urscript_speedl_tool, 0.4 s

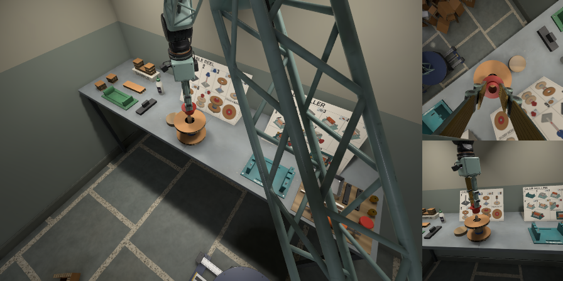R -110 615 684, 2 100 0, -20 0 98, 38. Base. Camera 864, 0 80 60, 100 0 0

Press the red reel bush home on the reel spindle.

speedl(in_tool([0.005, 0.001, 0.005, 0.00, 0.00, 0.00]), a=5)
rq_move(214)
set_base([0.000, 0.000, 0.000])
